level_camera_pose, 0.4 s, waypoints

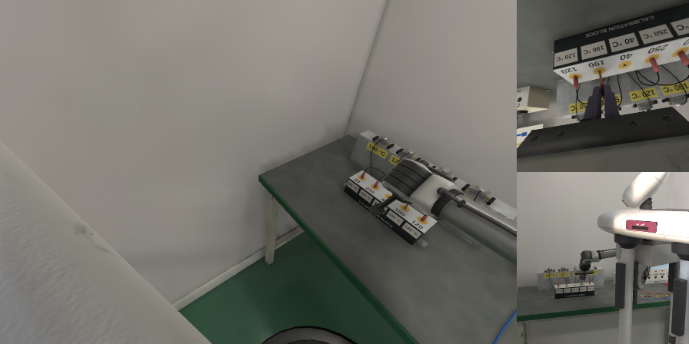R 419 458 379, 58 72 38, -55 -1 84, 7. Base. Camera 578, 0 69 73, 100 0 0
R605615345558572538445499584007 B500500500

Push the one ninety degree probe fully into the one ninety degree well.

R605618345558572538445499584000
